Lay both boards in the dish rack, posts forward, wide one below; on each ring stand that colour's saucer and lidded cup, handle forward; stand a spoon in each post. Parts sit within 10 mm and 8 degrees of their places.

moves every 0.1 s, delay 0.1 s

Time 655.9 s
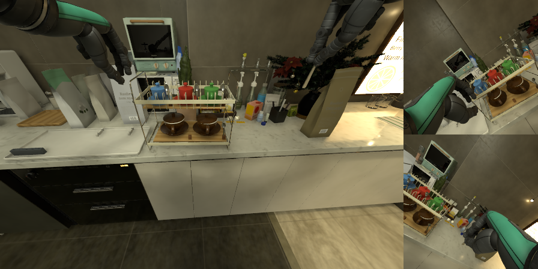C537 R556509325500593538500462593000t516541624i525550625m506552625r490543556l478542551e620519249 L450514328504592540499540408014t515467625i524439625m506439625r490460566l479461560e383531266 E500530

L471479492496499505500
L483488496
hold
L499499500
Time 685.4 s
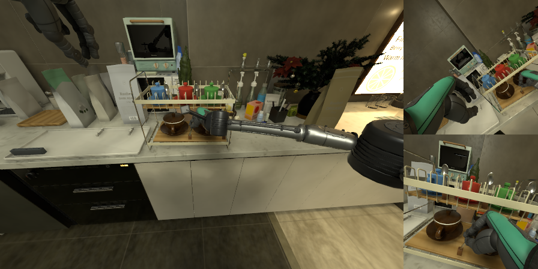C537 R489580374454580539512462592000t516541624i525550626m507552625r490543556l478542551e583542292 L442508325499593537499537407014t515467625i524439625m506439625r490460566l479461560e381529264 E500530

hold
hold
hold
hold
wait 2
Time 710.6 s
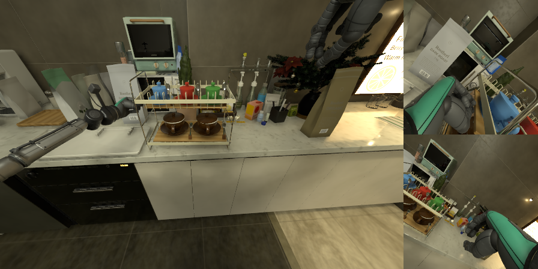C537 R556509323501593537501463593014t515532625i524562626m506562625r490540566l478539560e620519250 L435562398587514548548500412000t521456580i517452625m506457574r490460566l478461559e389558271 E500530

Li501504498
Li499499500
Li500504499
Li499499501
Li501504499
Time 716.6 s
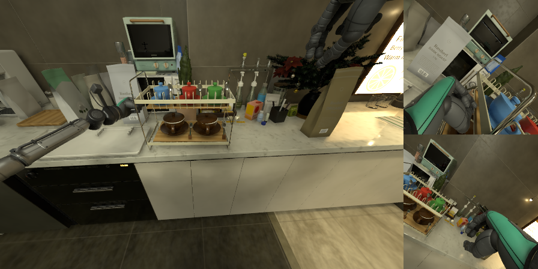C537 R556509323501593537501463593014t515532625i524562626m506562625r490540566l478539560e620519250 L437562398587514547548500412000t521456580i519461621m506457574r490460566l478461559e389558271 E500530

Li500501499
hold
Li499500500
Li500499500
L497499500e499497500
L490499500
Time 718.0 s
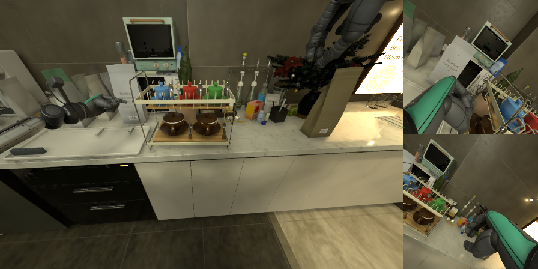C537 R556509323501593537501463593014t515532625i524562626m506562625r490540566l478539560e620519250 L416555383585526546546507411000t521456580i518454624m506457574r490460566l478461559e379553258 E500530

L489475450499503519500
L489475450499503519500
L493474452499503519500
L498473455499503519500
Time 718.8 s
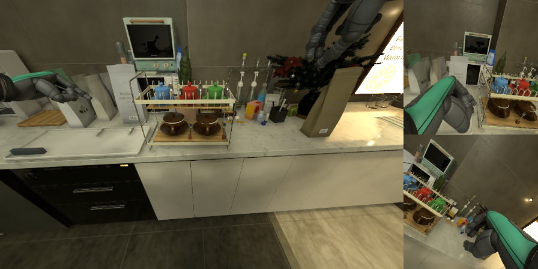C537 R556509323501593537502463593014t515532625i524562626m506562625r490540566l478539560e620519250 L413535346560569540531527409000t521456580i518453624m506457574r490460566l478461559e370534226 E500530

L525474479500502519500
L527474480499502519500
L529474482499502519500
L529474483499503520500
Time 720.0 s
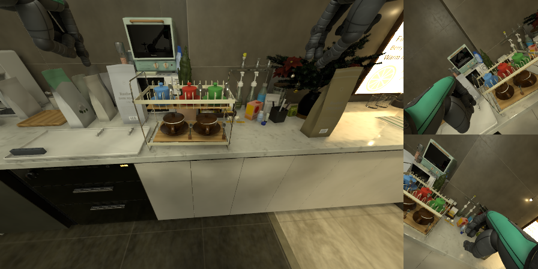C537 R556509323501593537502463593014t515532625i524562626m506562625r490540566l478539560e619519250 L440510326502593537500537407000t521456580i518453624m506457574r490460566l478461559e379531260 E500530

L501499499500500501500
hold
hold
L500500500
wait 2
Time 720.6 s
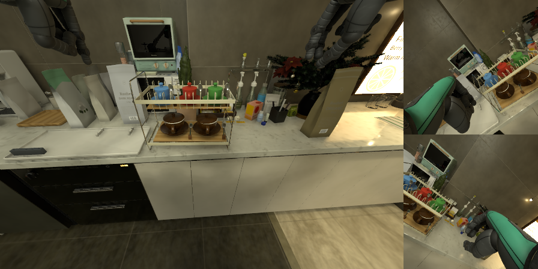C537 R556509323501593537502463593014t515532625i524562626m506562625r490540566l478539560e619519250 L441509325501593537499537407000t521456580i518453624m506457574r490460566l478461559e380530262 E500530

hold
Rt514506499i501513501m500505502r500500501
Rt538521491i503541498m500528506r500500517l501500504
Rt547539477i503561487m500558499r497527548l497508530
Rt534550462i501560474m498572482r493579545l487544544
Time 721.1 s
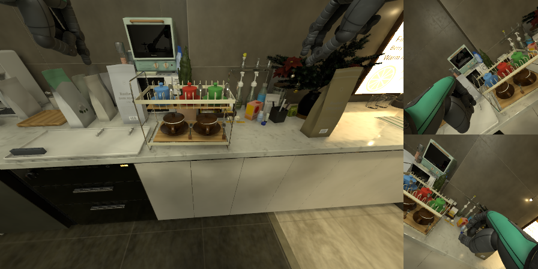C537 R556509323501593537502463593026t543545621i526591627m507581631r490539578l479538563e620519250 L441509325501593537499537407000t521456580i518453624m506457574r490460566l478461559e380530262 E500530

Rt503552457m498559472r493597513l480578521
Rt494532472i499516486r496573483l485568497
Rt491516486i500507493m499507495r500523488l495530489
Rt495502500i497494506m499491508r501503497l498507494
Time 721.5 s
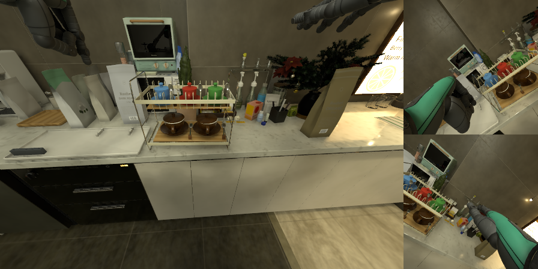C537 R556509323501593537502463593030t562600576i527639601m505651605r482638604l460613594e620519250 L441509325501593537499537407000t521456580i518453624m506457574r490460566l478461559e380530262 E500530

Rt496487509i491462525m499450521r501480511l500495503
Rt489471514i491429527m500410499r504431510l506464511
Rt478459508i495423514m502413465r506409476l515431493
Rt469458496i499446500m503450450r505432451l516436465
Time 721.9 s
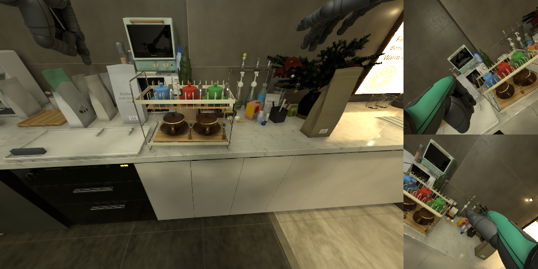C537 R556509323501593537502463593000t551582587i517587628m504573619r486587619l465589603e620519250 L441509325501593537499537407000t521456580i518453624m506457574r490460566l478461559e380530262 E500530

Rt477470494r503474459l504465461
Rt487485497r501496484
Rt493496497m500499497r501499493l504500494
R500500501500500501500t497498499r500500495l502500495
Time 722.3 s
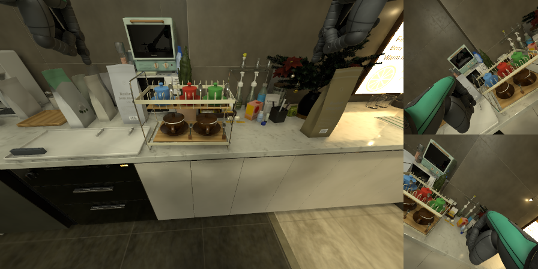C537 R556509323501593537501463593000t524546582i517550625m506544575r490540571l476538564e620519250 L441509325501593537499537407000t521456580i518453624m506457574r490460566l478461559e380530262 E500530

R502505505500500505500t498498499m500500499
R505511511500501509500
R508517517500501514500
R509520520501501518500
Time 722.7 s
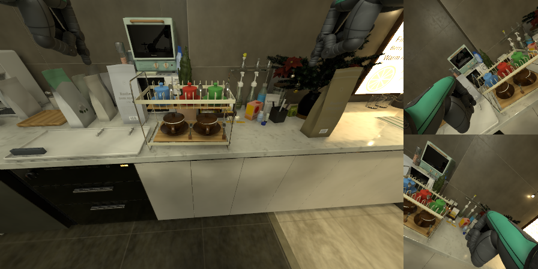C537 R557512326494593537505463593000t521544581i517547624m506543574r490540566l478538560e621521249 L441509325501593537499537407000t521456580i518453624m506457574r490460566l478461559e380530262 E500530

R509521521501501520500i500501500
R509522521501502520500
R509522522501502520500
R509523522501502520500i500502501
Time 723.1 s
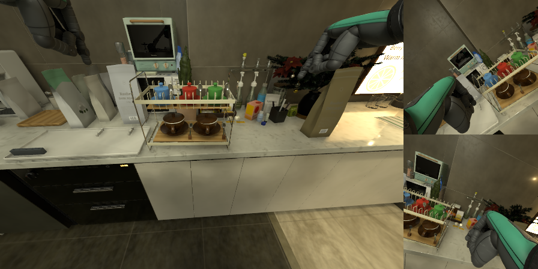C537 R559520335470587538517465592000t521543581i518546624m506543574r490540566l478538560e624529243 L441509325501593537499537407000t521456580i518453624m506457574r490460566l478461559e380530262 E500530

R508522522501501519500i500502501
R507523522500501519500
R506522523500501519500
R505522524501502518500
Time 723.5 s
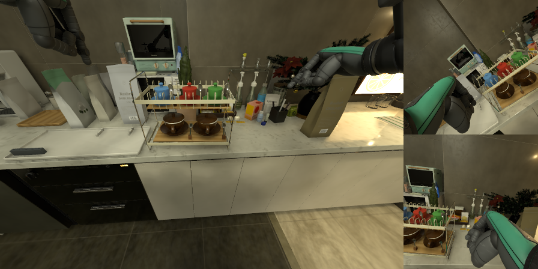C537 R561529344448576539527471592000t521544581i518547624m506543574r490540566l478538560e625533238 L441509325501593537499537407000t521456580i518453624m506457574r490460566l478461559e380530262 E500530

R502521525501502517500
R499521526501502516500
R497521528500501516500
R495521530500501515500
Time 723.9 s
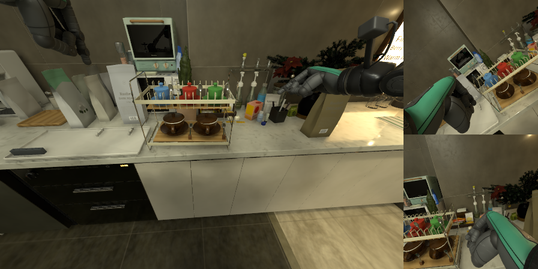C537 R561537354433562541535477591000t521544581i518547624m506543574r490540566l478538560e625536239 L441509325501593537499537407000t521456580i518453624m506457574r490460566l478461559e380530262 E500530

R493519532501502514500e495500521
R490519533501502513500e492502525
R489517533501501513500e491504526
R488518533500501512500
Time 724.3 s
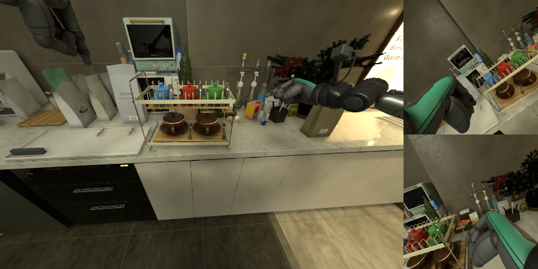C537 R558545367423547543540484590000t521544581i518547624m506543574r490540566l478538560e623537247 L441509325501593537499537407000t521456580i518453624m506457574r490460566l478461559e380530262 E500530

R488517533500502512500
R487517533500502512500
R487517533501501512500
R488516533501501512500
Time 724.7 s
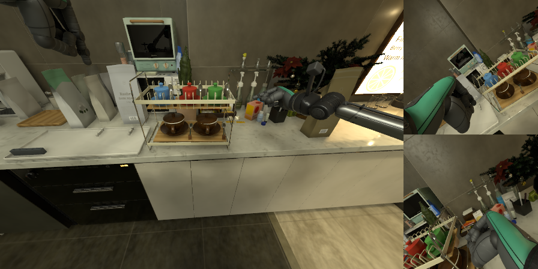C537 R552552380416534544543491590000t521544581i518547624m506543574r490540566l478538560e618540259 L441509325501593537499537407000t521456580i518453624m506457574r490460566l478461559e380530262 E500530

R488517534501502512500
R488516533500502511500
R490515529500501510500
R492510524501501508500
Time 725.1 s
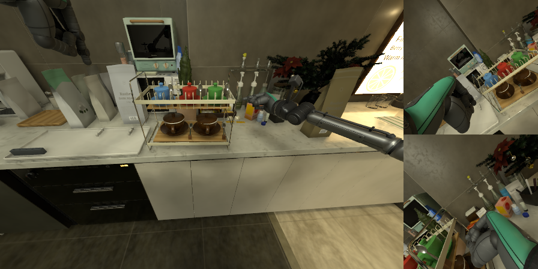C537 R547559393413520545545498589000t521544581i518547624m506543574r490540566l478538560e610546270 L441509325501593537499537407000t521456580i518453624m506457574r490460566l478461559e380530262 E500530

R496505514
R499502506500501502500
hold
hold
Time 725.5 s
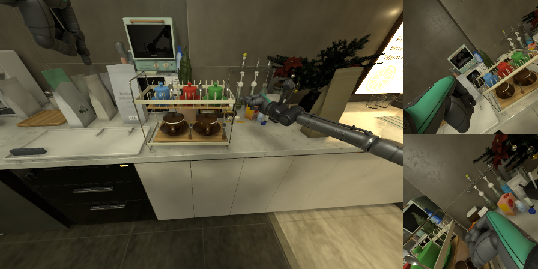C537 R546561398412514545546500589000t521544581i518547624m506543574r490540566l478538560e605547276 L441509325501593537499537407000t521456580i518453624m506457574r490460566l478461559e380530262 E500530

hold
hold
R490503500
R480507499
R476511499
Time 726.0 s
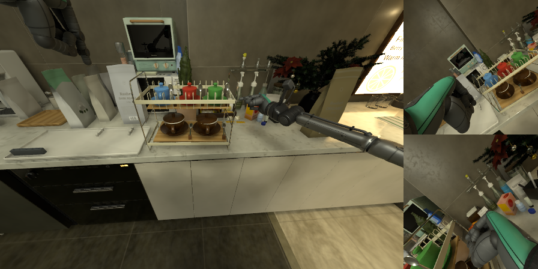C537 R545561398412514546546500589000t521544581i518547624m506543574r490540566l478538560e605550276 L441509325501593537499537407000t521456580i518453624m506457574r490460566l478461559e380530262 E500530

R478508499500500500500
R482505499
R487502499
R491500500
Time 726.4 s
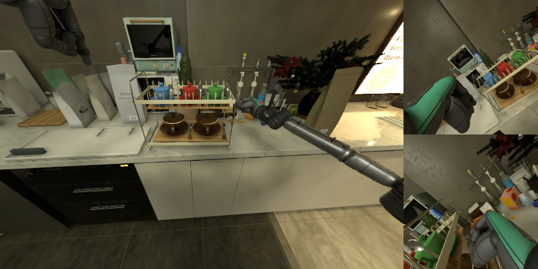C537 R536564398412514546546500589000t521544581i518547624m506543574r490540566l478538560e600561277 L441509325501593537499537407000t521456580i518453624m506457574r490460566l478461559e380530262 E500530

R492500500
R494500500
R495499500
R495499499
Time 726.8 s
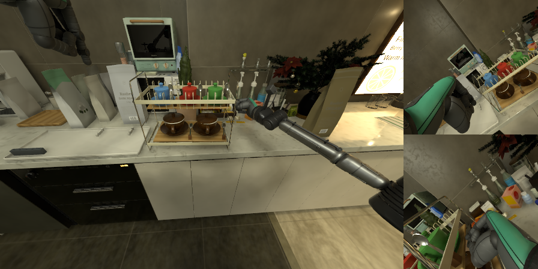C537 R533564398412514546546500589000t521544581i518547624m506543574r490540566l478538560e598564278 L441509325501593537499537407000t521456580i518453624m506457574r490460566l478461559e380530262 E500530

R495500499i499500500
Ri499500500
R495500500
hold
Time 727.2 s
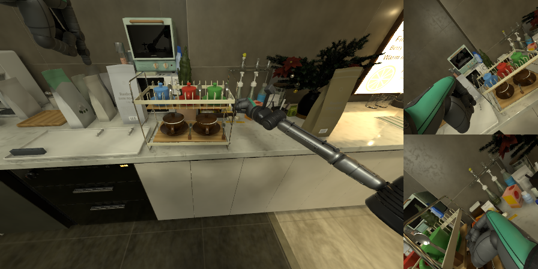C537 R532564398412514546546500589000t521544581i517548625m506543574r490540566l478538560e597565278 L441509325501593537499537407000t521456580i518453624m506457574r490460566l478461559e380530262 E500530

hold
hold
hold
R495500500
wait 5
R494500500
R493500500
hold
hold
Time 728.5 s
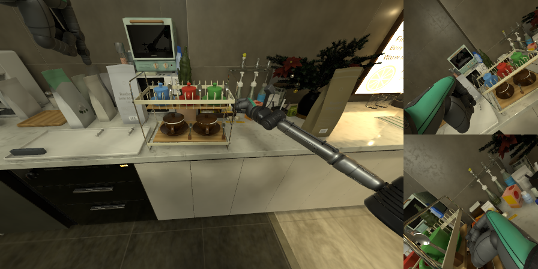C537 R531564398412514546547500588000t521544581i517548625m506543574r490540566l478538560e596565278 L441509325500593537499537407000t521456580i518453624m506457574r490460566l478461559e380530262 E500530

Ri500499500
hold
hold
R494500500 L498504501502497497500
R495500499500499500500 L499508503504494493500
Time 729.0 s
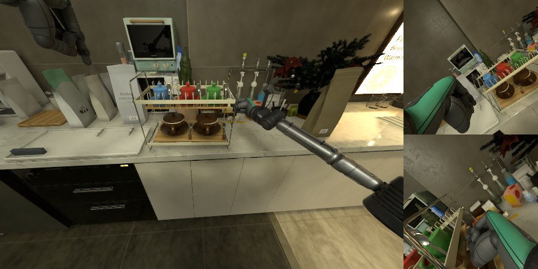C537 R531564398412514546546500589000t521544581i517548625m506543574r490540566l478538560e596566278 L441509325501593537499537407000t521456580i518453624m506457574r490460566l478461559e380530262 E500530

R497500499 L500513505507491489500
R500500499 L499515507508489487500
R502499500 L498517513509488486500
R503499500 L498516519509487486500
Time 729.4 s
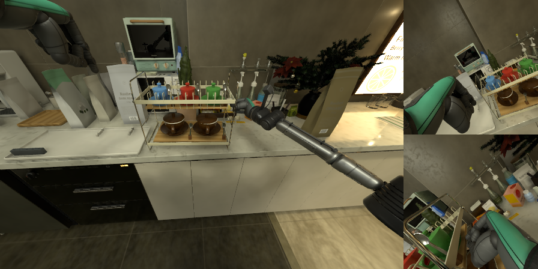C537 R530565398412514545546500589000t521544581i517548625m506543574r490540566l478538560e596565278 L441514328509588546518544412000t521456580i518453624m506457574r490460566l478461559e377533258 E500530

Ri500499500 L500517525509487486500
L501517528508487486500
Ri500501500 L502517528509488486500
Ri500501500 L502516526509488486500
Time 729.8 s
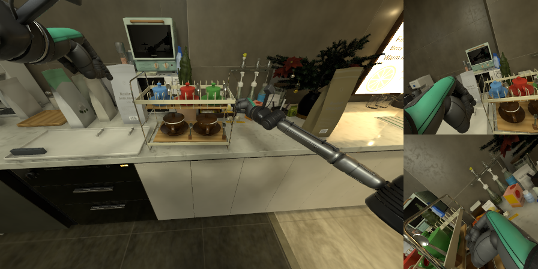C537 R531564398412514545546500589000t521544581i517546624m506543574r490540566l478538560e597565278 L441521339516580558542548423000t521456580i518453624m506457574r490460566l478461559e377538257 E500530

L503516522509488486500
L503517519509487486500e507510512
Ri500502501 L505517515509487486500
L506517512509487486500
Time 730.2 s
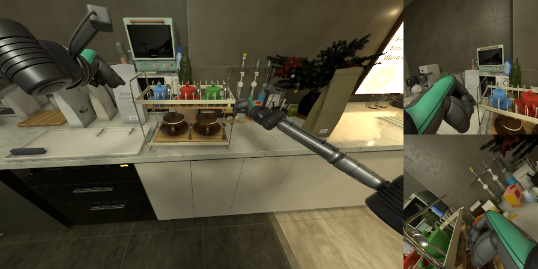C537 R531564398412514545546500589000t521543581i518545624m506543574r490540566l478538560e597565278 L442527348520568571563546438000t521456580i518453624m506457574r490460566l478461559e380542262 E500530

L506517509509487486500
L506517506509487485500
L505517502509488485500
L505516499508488486500
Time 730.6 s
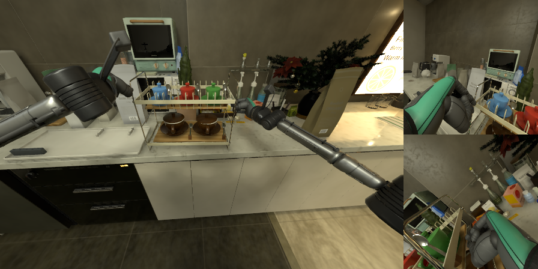C537 R531564398412514545546500589000t521544581i518547624m506543574r490540566l478538560e597565278 L445534352518553583583536458000t521456580i518453624m506457574r490460566l478461559e385549269 E500530

L504517497508487486500
L503517495508487486500
L501517492509487486500e510513508
L500516491509488487500
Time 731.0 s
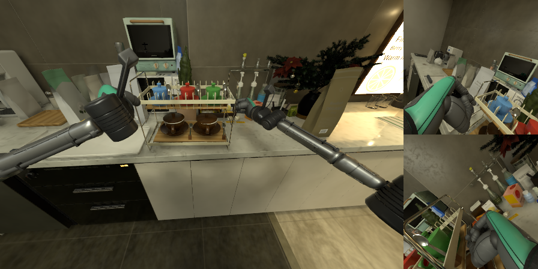C537 R531564398412514545546500589000t521544581i518547624m506543574r490540566l478538560e597565278 L446540351513542590594524475000t521456580i518453624m506457574r490460566l478461559e389554272 E500530

L499513491507490489500
L499510492505492492500
L501507493504494493500e508513503
L502505493504495494500e519541499
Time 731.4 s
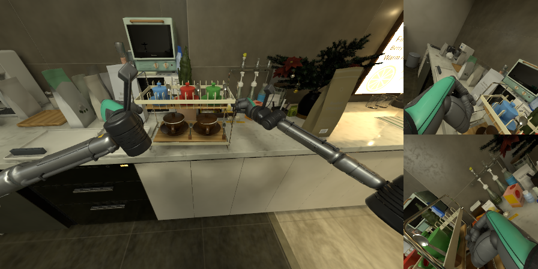C537 R531564398412514545546500589000t521544581i518547624m506543574r490540566l478538560e597565278 L445545348506531595599512490000t521456580i518453624m506457574r490460566l478461559e392559274 E500530

L498509493505493492500e529560493
L495515494506489489500e536564488
L495518498509487488500e535549489
L498520504510487488500e532537491
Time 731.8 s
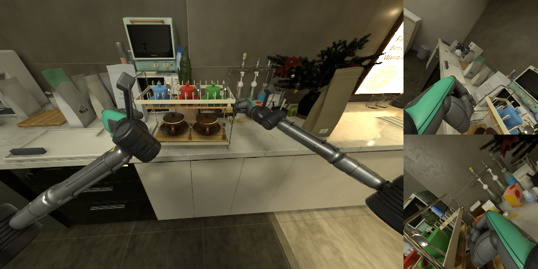C537 R531564398412514545546500589000t521544581i518547624m506543574r490540566l478538560e597564278 L444550346497523597600497503000t521456580i518453624m506457574r490460566l478461559e405582271 E500530

L500523515511488492500e531531492
L501525528511490496500e535529492
L502526537510493502500e536526492
L502524542508496507500e534520493
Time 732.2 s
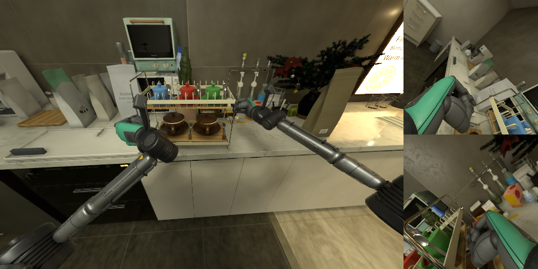C537 R531564398412514545546500589000t521544581i518547624m506543574r490540566l478538560e597564278 L444558353486511598598489515000t521456580i518453624m506457574r490460566l478461559e415591268 E500530

L502519540506498510500e529513496
L501515533504500510500e519505501
L501509521502500507500
L500503510
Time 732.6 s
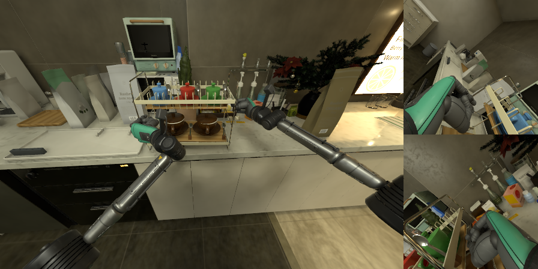C537 R531564398412514545546500589000t521544581i518547624m506543574r490540566l478538560e597565278 L444565368482501598598499518000t521456580i518453624m506457574r490460566l478461559e427597267 E500530

hold
L500499500
hold
hold
R510499499 L497496486500501498500
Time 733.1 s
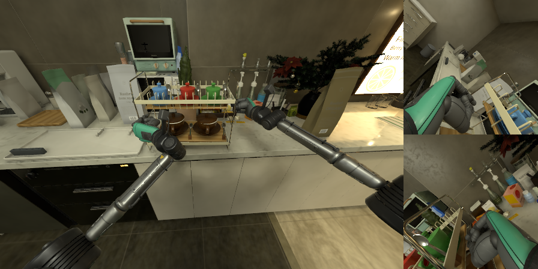C537 R531564398412514545546500589000t521544581i518547624m506543574r490540566l478538560e597565278 L444565369482501598598501518000t521456580i518453624m506457574r490460566l478461559e427597268 E500530

R522499498 L494491471499501495500
R535496493500500499500 L489483464496501490500
R542492486500500498500e531459485 L484475466492502487500e506509488
R541485475500499494500e536457475 L482469468489504487500
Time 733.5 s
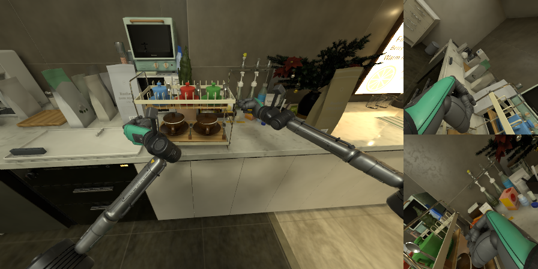C537 R541564396412515545546500589000t521544581i518547624m506543574r490540566l478538560e602560276 L441561359484506599598492516000t521456580i518453624m506457574r490460566l478461559e425599263 E500530

R535478464500499489500e536461466 L482467469487507490500
R525472455500498484500e533467460 L487469474488509498500e488492507
R519469451500498481500e529470457 L492474479489511506500e481489507
R515469449499498480500 L496479486490512511500
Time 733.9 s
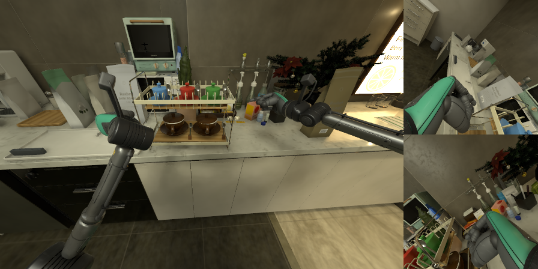C537 R554555382415529544544492589000t521544581i518547624m506543574r490540566l478538560e615545263 L436550348496524597599486508000t521456580i518453624m506457574r490460566l478461559e425599263 E500530

R514469449499498480500 L499482490491513513500
R513468450499498480500 L501484492492513514500
R511468453499497479500 L501485493493513514500
R506468457499497478500 L501485493493512514500
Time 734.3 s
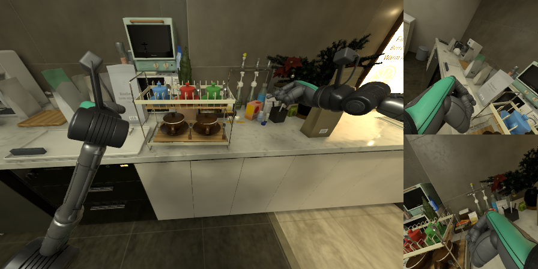C537 R561544362425551543540482590000t521544581i518547624m506543574r490540566l478538560e624537246 L436543343508536593599504490000t521456580i518453624m506457574r490460566l478461559e418596264 E500530

R502469461500497478500 L501485493493512514500
R498471466500497478500 L501484493493512514500e484487505
R496472470499497478500 L501485493493513513500e484486506
R494472473499498478500 L501484493493513513500e486486506
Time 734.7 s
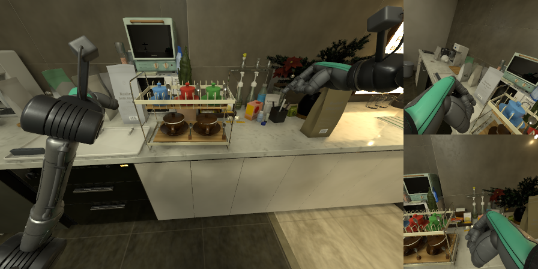C537 R563533347442571541530472591000t521544581i518547624m506543574r490540566l478538560e626535237 L437537340515547587594521473000t521456580i518453624m506457574r490460566l478461559e412591266 E500530

R492473474499498479500 L501485494492513514500
R491474475500498479500 L501484494493512514500
R491476476500498479500 L502485493493512514500
R490475477500498478500 L502485493493513514500
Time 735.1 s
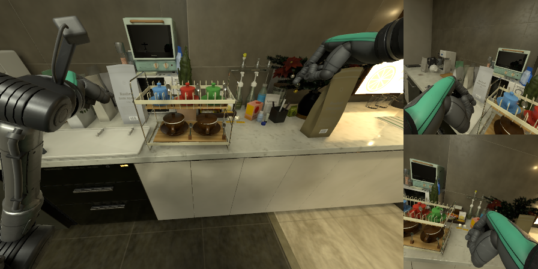C537 R560523337464585539519466592000t521544581i518547624m506543574r490540566l478538560e625532239 L437532337520558579582534454000t521456580i518453624m506457574r490460566l478461559e407585269 E500530

R490475477499498479500 L502484493492513514500
R490476477499498479500e492479515 L501485493492513513500
R491478479499498481500 L502485493493512513500
R493482483500499485500 L502485493493512514500
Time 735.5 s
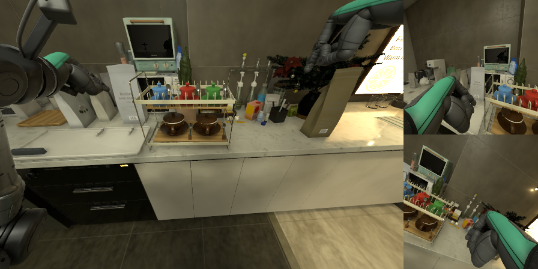C537 R557512327492592538505462593000t521544581i518547624m506543574r490540566l478538560e622523247 L438525334520571567562543435000t521456580i518453624m506457574r490460566l478461559e403576274 E500530

R495488488500499490500 L503484494493513514500e487473508
R498494494500500494500 L503484494493513514500e479467502
L503485494493513514500e474463497
L503485493493512513500e476462495
